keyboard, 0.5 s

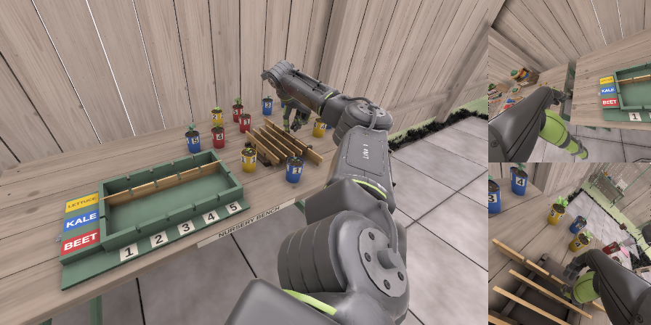R 172 391 712, -9 100 -3, 87 10 49, 14, tips 15 32 124, 24 61 125, 6 61 125, -10 40 66, -22 39 60. L -332 163 146, 0 100 0, 86 0 -52, 96, tips 15 12 123, 21 -106 124, 4 -106 125, -13 -107 122, -28 -104 102. Base. Head -59 38. Camera 1287, 0 61 79, 100 0 0

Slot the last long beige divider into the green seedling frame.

R> f26 w2 x1
